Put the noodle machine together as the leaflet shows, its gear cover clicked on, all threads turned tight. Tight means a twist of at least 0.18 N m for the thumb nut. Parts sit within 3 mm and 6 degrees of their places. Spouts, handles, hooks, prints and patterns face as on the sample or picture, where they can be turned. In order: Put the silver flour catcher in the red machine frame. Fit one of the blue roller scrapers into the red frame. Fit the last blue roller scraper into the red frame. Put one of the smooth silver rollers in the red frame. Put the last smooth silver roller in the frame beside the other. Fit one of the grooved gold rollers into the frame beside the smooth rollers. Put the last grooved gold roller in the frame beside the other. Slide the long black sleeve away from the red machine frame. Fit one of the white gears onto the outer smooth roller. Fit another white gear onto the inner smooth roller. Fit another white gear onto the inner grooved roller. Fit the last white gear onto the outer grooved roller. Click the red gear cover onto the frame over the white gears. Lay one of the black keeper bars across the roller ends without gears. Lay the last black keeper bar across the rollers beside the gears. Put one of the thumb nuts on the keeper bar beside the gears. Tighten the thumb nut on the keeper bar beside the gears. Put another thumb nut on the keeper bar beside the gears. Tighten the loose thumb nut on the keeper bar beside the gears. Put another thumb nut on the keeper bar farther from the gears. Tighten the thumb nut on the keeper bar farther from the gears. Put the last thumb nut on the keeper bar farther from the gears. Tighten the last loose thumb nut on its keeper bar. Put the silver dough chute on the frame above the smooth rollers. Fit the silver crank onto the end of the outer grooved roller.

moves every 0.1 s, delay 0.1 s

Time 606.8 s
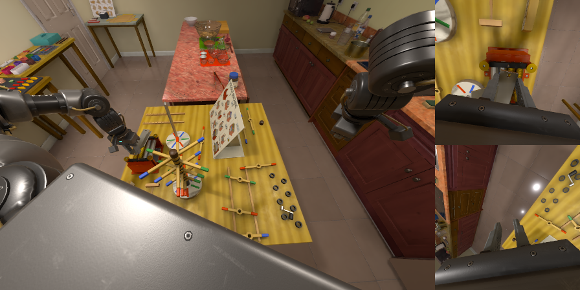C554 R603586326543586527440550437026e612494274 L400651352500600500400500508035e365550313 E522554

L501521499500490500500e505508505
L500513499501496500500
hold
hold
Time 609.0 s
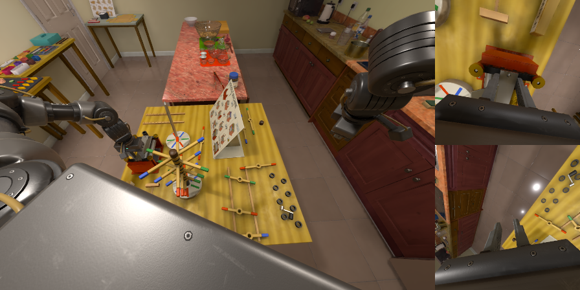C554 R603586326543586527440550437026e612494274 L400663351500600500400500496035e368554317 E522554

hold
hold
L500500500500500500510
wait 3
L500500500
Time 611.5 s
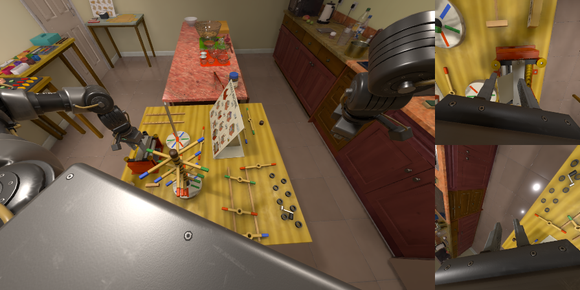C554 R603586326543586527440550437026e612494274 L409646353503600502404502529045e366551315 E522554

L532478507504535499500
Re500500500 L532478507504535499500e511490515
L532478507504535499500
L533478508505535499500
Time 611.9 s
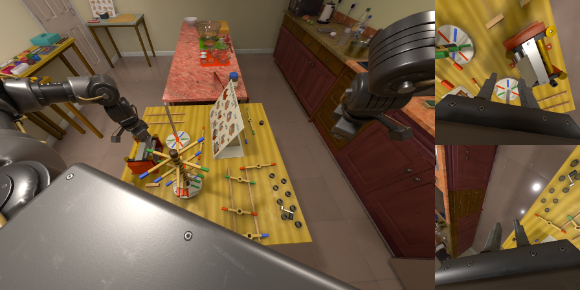C554 R603586326543586527440550437026e612494274 L421638356506600505428501569045e370548320 E522554

L532478507505535500500
L532478507505535500500
L532478507506535500500
L532478508506534500500
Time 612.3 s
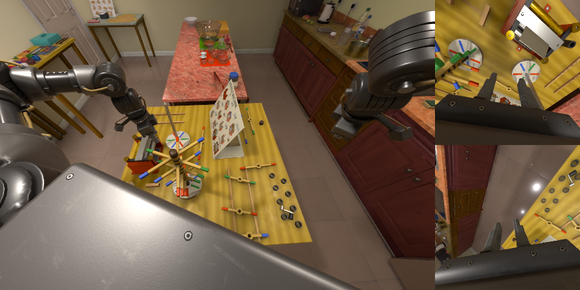C554 R603586326543586527440550437026e612494274 L435628359510599509473495596045e376544327 E522554

L532478507507534501500e518485516
L533478507507535501500e519484516
L532478507507535501500
L533478507507535501500
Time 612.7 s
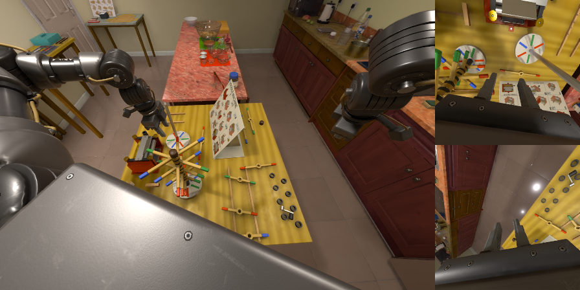C554 R603586326543586527440550437026e612494274 L448619362514598512519485597045e383538333 E522554

L532478507508534502500
L532478507508534502500
L532477508508534502500
L532478508508534503500
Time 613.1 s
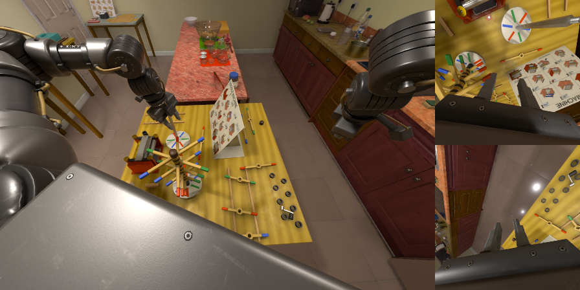C554 R603586326543586527440550437026e612494274 L459612364517597515556478580045e389535337 E522554

L532478507509534503500
L533478507510534503500e522482510
L532478507510533503500
L532478507510533503500
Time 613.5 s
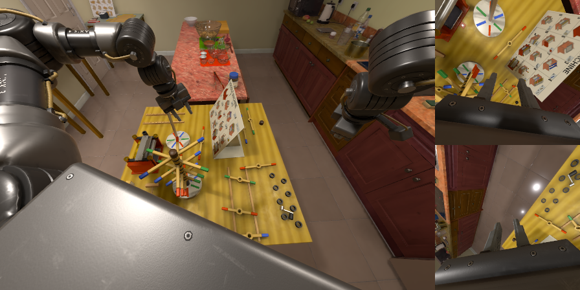C554 R603586326543586527440550437026e612494274 L471603367521596518586473544045e397529342 E522554

L532478507510533504500
L532478508511533504500
L532477508511533504500
L532478507511533504500
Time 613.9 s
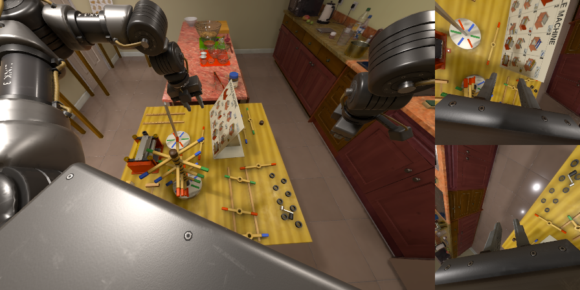C554 R603586326543586527440550437026e612494274 L483595370524595521597476499045e407523345 E522554

L531478506511532505500
L528480506511529505500e522484503
L525482506510525504500e518484501
L521485505508522503500
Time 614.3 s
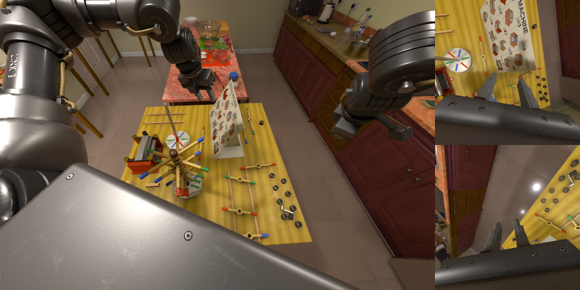C554 R603586326543586527440550437026e612494274 L496586373528593525588486454045e417516347 E522554

L517489504507518503500
L512491503505513502500
L507495502503507501500
hold
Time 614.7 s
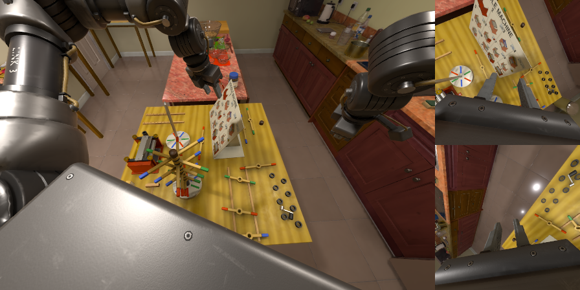C554 R603586326543586527440550437026e612494274 L501583374530592526577492437045e421514347 E522554

hold
L500500500500500500500
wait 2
B500500497
B500500490
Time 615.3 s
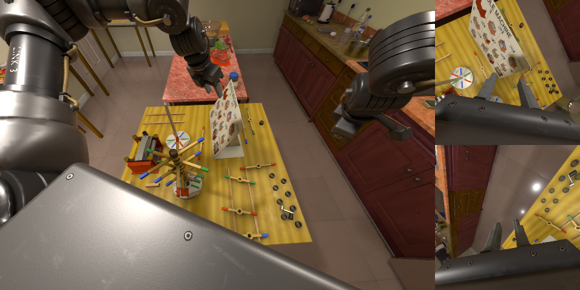C554 R603586326543586527440550437026e612494274 L502583374530592526577493437045e421514347 E522554

B500500479
R501500499 L501499499 B500500467
B500500455
R503500498 L503499499 B500500446
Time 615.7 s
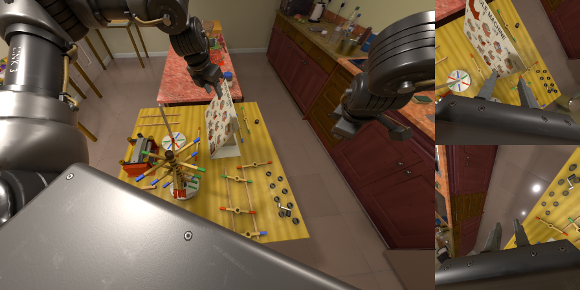C554 R603586326543586527440550437026e614494272 L502583374530592525577492437045e424514348 E522554

R503500498 L503500499 B500500438
L502500499 B500500430
R501500499 B500500425
B500500420
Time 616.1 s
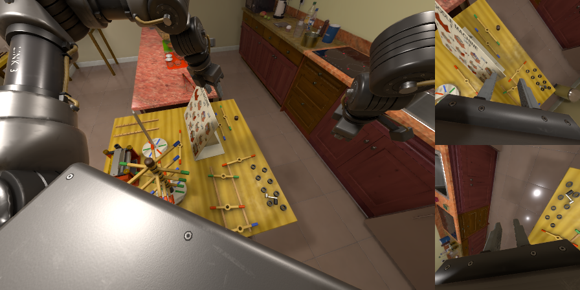C554 R603586326543586527440550437026e612494274 L502583374530592525577493437045e421514347 E522554

L501499499 B500500418
B500500417
B500500418
B500500420
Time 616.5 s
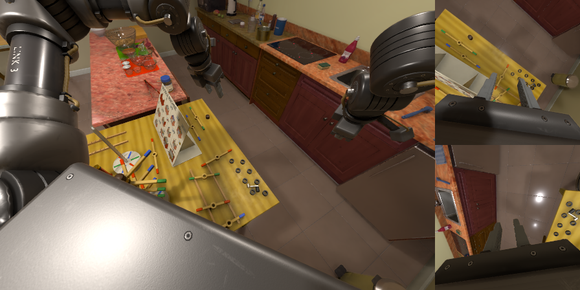C554 R604586326542586527440549437026e612494274 L502583374530592525577493437045e422514347 E522554

B500500425
B500500431
B500500438
L498500500 B500500447
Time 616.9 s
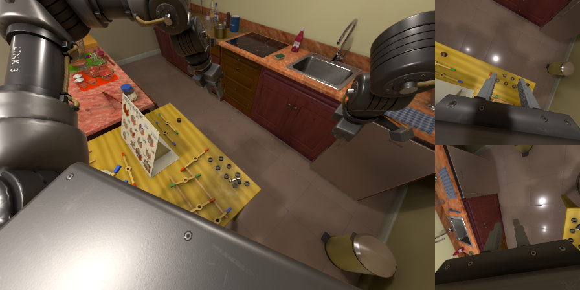C554 R603586326542586527440549437026e612494274 L502582374530592526577493437045e421514347 E522554

B500500457
B500500466
R498500501 L498500500 B500500478
B500500489
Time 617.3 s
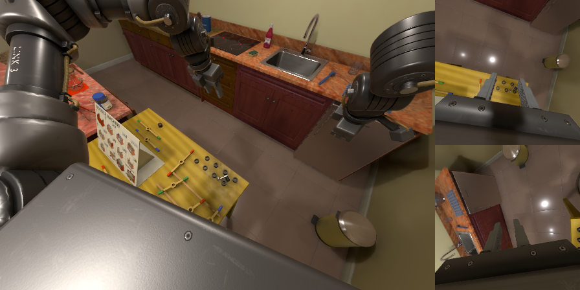C554 R603586326542586527440549437026e612494273 L502583374530592526577493437045e422514348 E522554

R497500501 L497500500
hold
hold
hold
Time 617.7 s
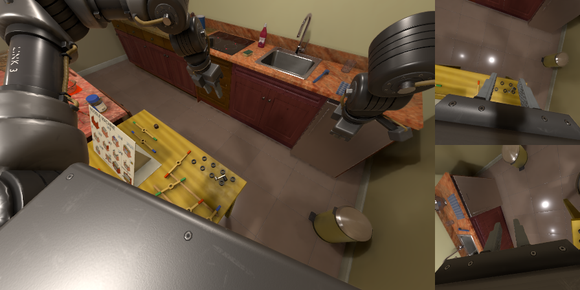C554 R603586326543586527440550437026e612494274 L501583374530592526577493437045e421514347 E522554

hold
L502510493501506503460
L503522487502513506460
L503535480503520508460
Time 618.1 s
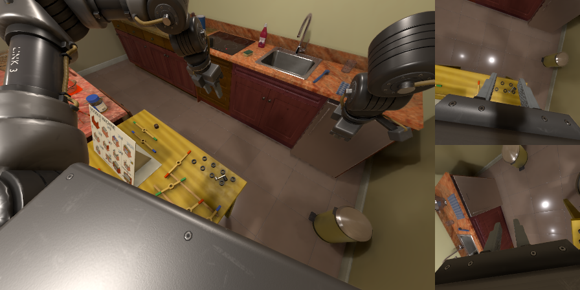C554 R603586326542586527440550437026e612494275 L502585373529592525574495433045e422515348 E522554

L504542476504525510461
L504548472504529511500
L506550470504531512500
L506550470503531511500e524520510
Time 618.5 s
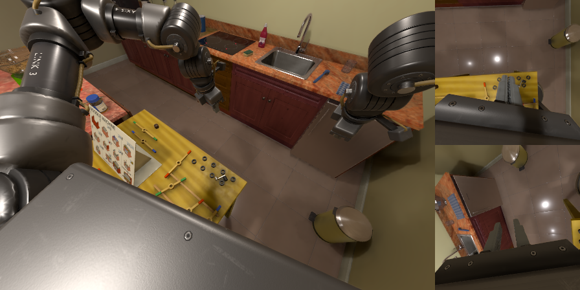C554 R603586326543586527440550437026e612494274 L503599365525594521552506415000e427520351 E522554

L506551469502532511500e529520509
L505551469502532510500
L505550469501532510500
L505550470501532509500
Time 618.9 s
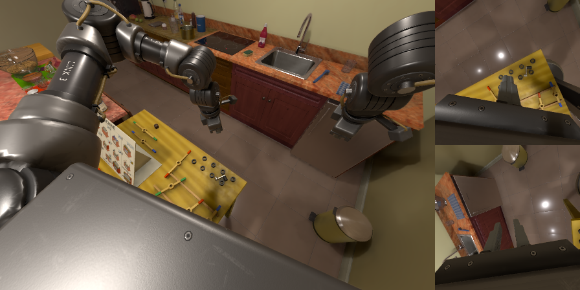C554 R603586326543586527440550437026e612494274 L505621352518597515505514401000e440531355 E522554

L505550471500532509500
L505551470500532508500
L505550471499532508500
L505551471499532507500e531534499
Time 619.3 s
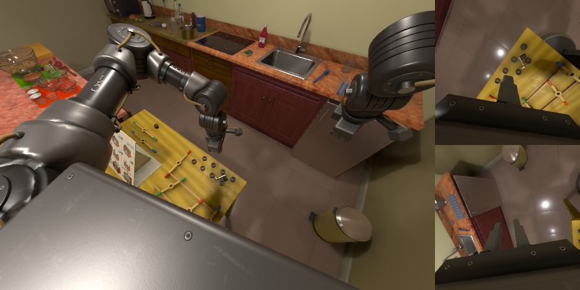C554 R603586326543586527440550437026e612494274 L507641340511599509462513408000e452545356 E522554

L505550473498532507500
L504548475498531506500
L503545478498529505500
L502540483498525504500
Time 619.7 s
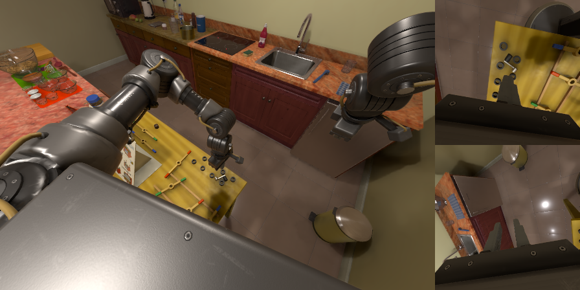C554 R603586326543586527440550437026e612494275 L509658331505600504430506429000e462555355 E522554

L501534488498520503500
L501527493498515502500
L500522496499510501500
L500512499500505501500
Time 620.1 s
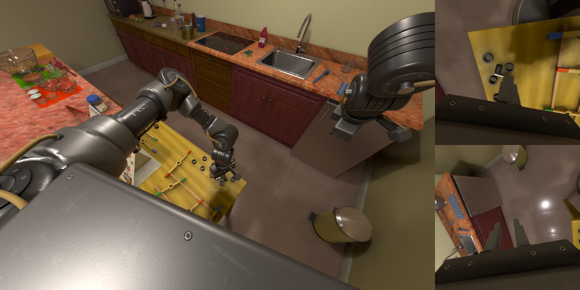C554 R603586326543586527440550437026e612494275 L509672326501600500413501452000e468566352 E522554

hold
hold
hold
L500510498
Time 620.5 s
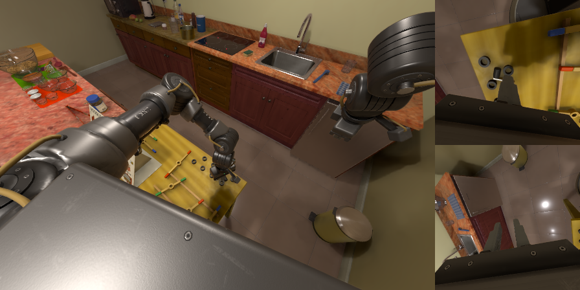C554 R603586326542586527440550437026e612494275 L510675326500600500410500456000e469568351 E522554

L500520497
L499525497
L499521499
L500515500
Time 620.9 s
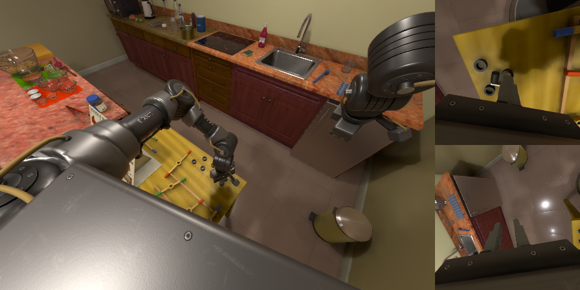C554 R603586326542586527440550437026e612494274 L509683325500600500410500455000e469574349 E522554

L499510500
L497506498
L494503495e491506501
L491501494e487508501
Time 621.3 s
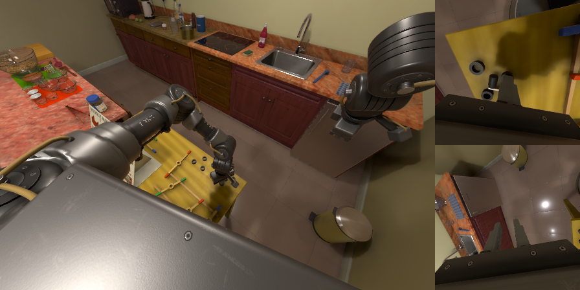C554 R603586326542586527440550437026e612494275 L509685325500600501410500455000e468576349 E522554

L489501493499500500500e486508501
L491501495e491506500
hold
L498501498
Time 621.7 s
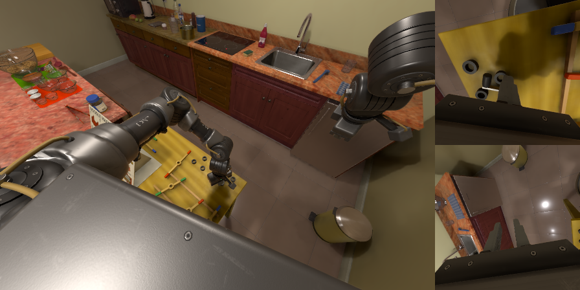C554 R603586326543586527440550437026e612494274 L506685323501600500410501455000e465578349 E522554

hold
hold
L501495499
L505489498
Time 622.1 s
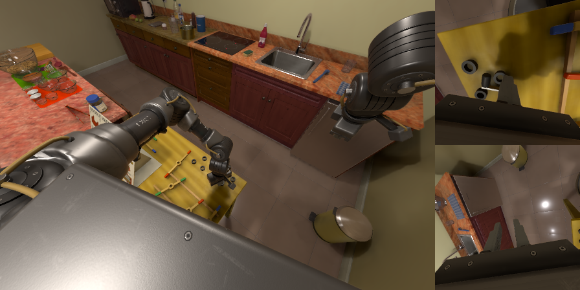C554 R603586326542586527440550437026e612494274 L506685323500600500410500455000e464578349 E522554

L515487500
L523491501
L527498505
L523505507
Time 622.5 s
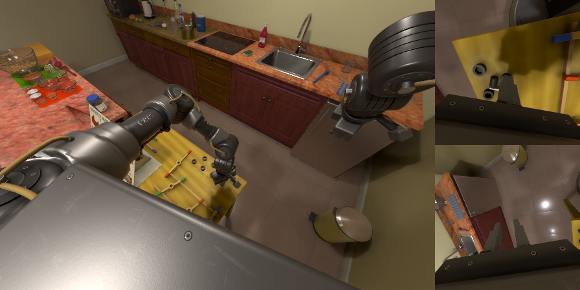C554 R603586326543586527440550437026e612494274 L513681323500600500410500455000e471576349 E522554

L514511506
L505514503
L500512501
L498509500
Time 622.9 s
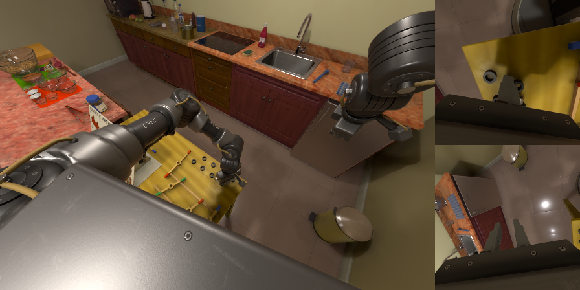C554 R603586326543586527440550437026e612494274 L517686325500600499411500455000e473579346 E522554

L496504498
L492502496
L490500494
L488500494
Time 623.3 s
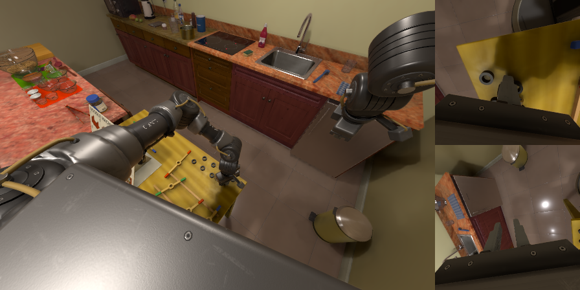C554 R603586326542586527440549437026e612494274 L516687324501600500410501455000e472580346 E522554

L487500493
hold
hold
hold
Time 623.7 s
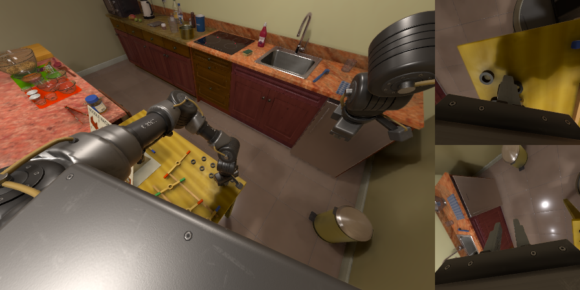C554 R603586326542586527440549437026e611494274 L514687324503600501410503456000e469580346 E522554

R495498498
R496498498 L491500495
L497500498
L501495499
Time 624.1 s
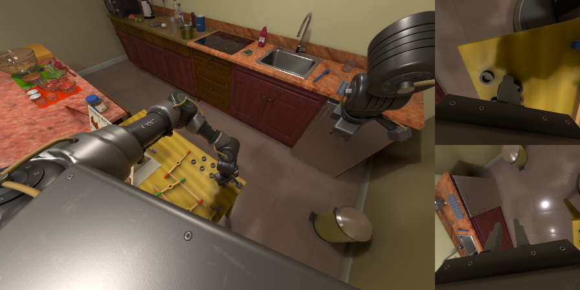C554 R603586326542586527440549437026e611494274 L515687324502600501410502456000e470580346 E522554

L502487500
L498481502502500502500
R502500499 L491484507506500504500
L483490510510500506500
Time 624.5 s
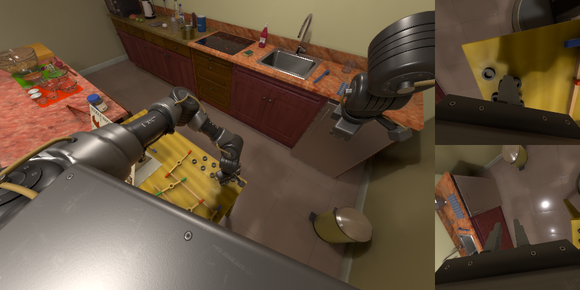C554 R603586326543586527440550437026e612494275 L516682325500600502410501456000e473577348 E522554

L477491513514500507500
L474489513515501507500
L475489512514501507500
L478491511512500506500
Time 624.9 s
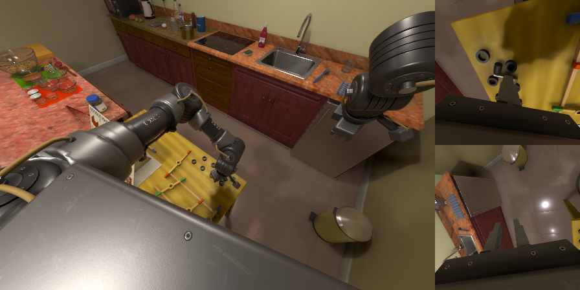C554 R603586326542586527440550437026e612494274 L506678330491597521410501457000e477573347 E522554

R499500501 L483494509509500505500
L488495506506500504500
hold
hold
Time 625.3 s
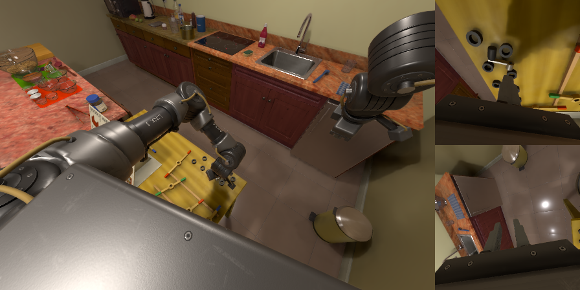C554 R603586326542586527440550437026e612494274 L501676333486594530410500457000e479572346 E522554

hold
L501501499500491498514
L502503500499481496500
L503504500498470493500
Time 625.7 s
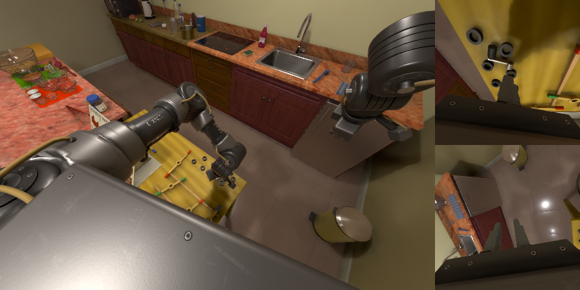C554 R603586327542586527440550437026e612494275 L501676333485595528415502447007e479573347 E522554

L503505500497464491500
L504505500497458490500
L505506500497456490500
L506506500497455489500
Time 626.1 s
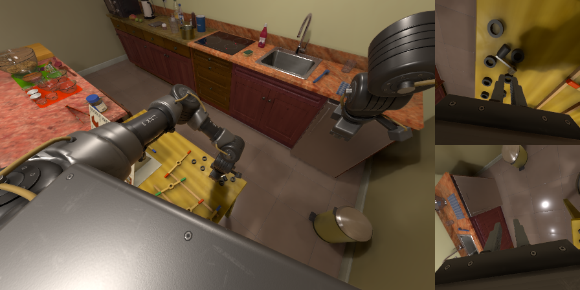C554 R603586326542586527440550437026e612494274 L502678333484597518448507415014e474575348 E522554

L507506500497456489500
L506505500497458490500
L506505501497462491500e479508502
L505504501498468492500
